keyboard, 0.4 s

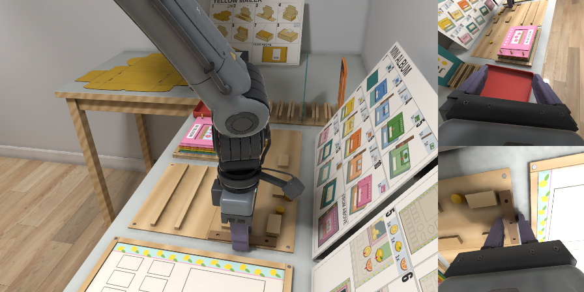R 18 451 433, 1 100 2, -21 2 -98, 32. L -60 357 1003, 23 55 -80, -91 40 2, 94. Base. Camera 463, -3 52 86, 100 5 0

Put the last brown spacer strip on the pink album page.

R> x5
